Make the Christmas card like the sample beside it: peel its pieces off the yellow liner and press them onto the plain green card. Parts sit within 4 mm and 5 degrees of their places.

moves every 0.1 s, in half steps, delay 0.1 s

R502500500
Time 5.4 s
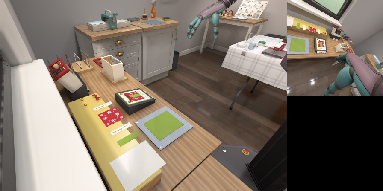C537 R570544427500600500400500505096t515488623i521606624m504606625r487607622l472604602e638432379

B501497503
B503491510
B505481519
B508472529
B511463539
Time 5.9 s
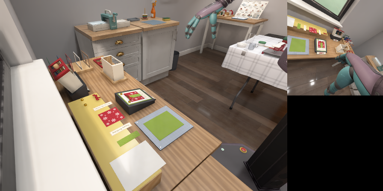C537 R566544428500600500400500500096t515488623i521606624m504606625r487607622l472604602e636433384

B514455547
B516449554
B519444560
B521439565
B522436568
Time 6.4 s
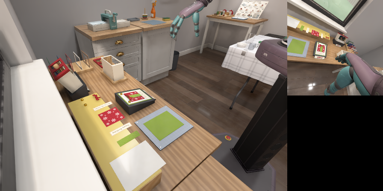C537 R546544433500600500402500480096t515488623i521606624m504606625r487607622l472604602e624432404

R499500502 B522435570
B522435570
B522435569
B521437567
B520441563
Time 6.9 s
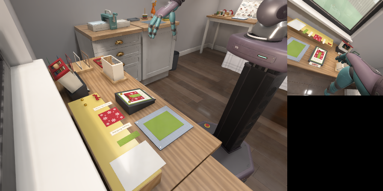C537 R521544433500600500411500455096t515488623i521606624m504606625r487607622l472604602e604432424

B518446557
B515452551
B513459544
B510467535
B507476526
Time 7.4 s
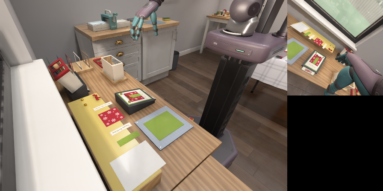C537 R503544429500600500420500440096t515488623i521606624m504606625r487607622l472604602e587432435

B504485517
hold
hold
hold
B500499501
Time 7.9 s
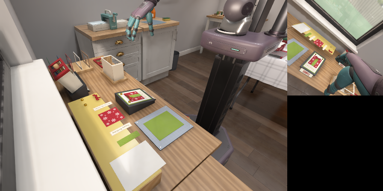C537 R501544428500600500422500437096t515488623i521606624m504606625r487607622l472604602e584432437

Ri501500500r500492501l500499501
Ri502500500m501500500r500462496l502480507
Rm502500500r502437471l505448498
Ri502500500m502500500r502446450l507437471
Rr502473451l505458452
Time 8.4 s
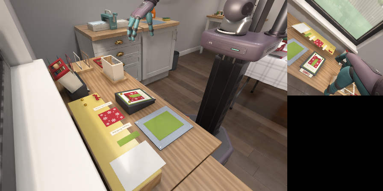C537 R501544428500600500422500437096t515488623i523605624m506606625r489545595l477552600e584432437

Rr501495472
Rl500500482
Rl500501496
R502500496500496500500t500511501i500485501m500488500r500500499l501501498
R504502489502490499500t500512501
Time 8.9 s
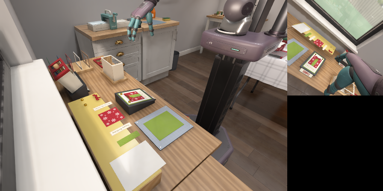C537 R501544428500600500422500437096t515490624i524602625m506604625r490540567l478539561e584433437

R507508474503476498500t500513501i500487500m500488500
R512514457508462497500t500512500i500490500m500488500
R516520439511446494500t500513500i500488500m500488500
R521524423512434493500t500512500i500488500m500488500
R522526414512426493500t500511500i500488500m500488500
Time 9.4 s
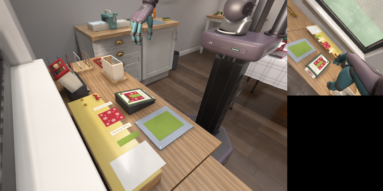C537 R503547418502600506445507417055t515511624i524579626m506583625r490540566l479539560e579434434

R523528410513424494500t500510500i500488500m500488500
R523528410513422494500t500509500i500495500m500488500
R526528411515422496500t500509500i500495500m500495500
R526528411514422499500t500503500m500496500
R528528412514422502500t500504500e468524459
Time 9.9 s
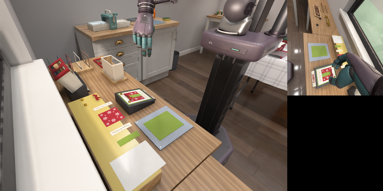C537 R508554398499598518500518402030t515524625i524568626m506570626r490540566l479539560e570439426

R528526412515422503500t500503499i500497499m500497499r500500499l500500499e471526457
R526528413515422506500t501510498i499495499m500494498r500500498l500500498
R526528413515422506500t500501500i500501500m500499500r500501500l500499500
R527528415513422507500i500502501m500501501r500500501e495532420
R527528415512422509500l500500501e513534403
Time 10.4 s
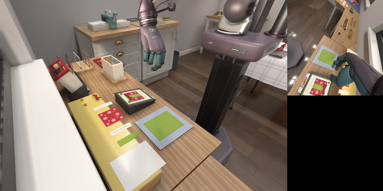C537 R513560379482595524553530421023t515528624i524567625m506566625r490540566l479539559e565445415

R528528417510422510500i500501500e528534394
R528528417508422514500e538536396
R528528417508422514500e548538399
R527528418507422515500e554542404
R525530419505424516500e559544407
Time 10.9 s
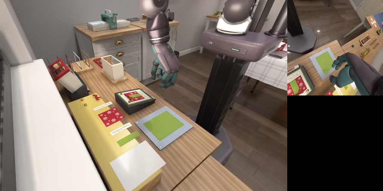C537 R518566360462591514585541466026t515527624i524567625m506567626r490540566l478539560e573453392

R524532420502424519500e566546415
R522534419499424521500e569548420
R521536420497424522500e565544434
R518538420494424525500e558540444
R515542422494426525500e547538456
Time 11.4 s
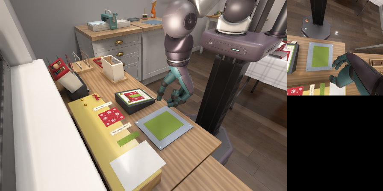C537 R522574341447584487583554515026t515527624i524568625m506567626r490540566l478539560e587462376

R510544426493430523500e536538462
R504550431493438523500e526546462
R493560437493452521500e512552463
R483566450492466516500e496558465
R476568460493482511500e479558470
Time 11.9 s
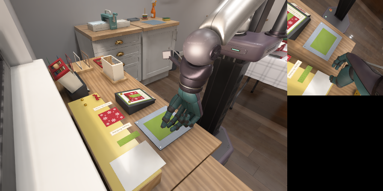C537 R522585325446574460560567543026t515527624i524568625m506567626r490540566l478539560e592472368

R475558474495492507500
R479544483497496505500
R487526493
R494512499498500501500
hold
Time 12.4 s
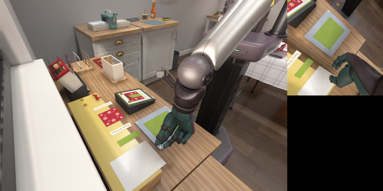C537 R518594320445571456555570544026t515527624i524568625m506567626r490540566l478539560e589480364

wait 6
R500496503
hold
hold
hold
hold
R500500503
R496502501
R494504499
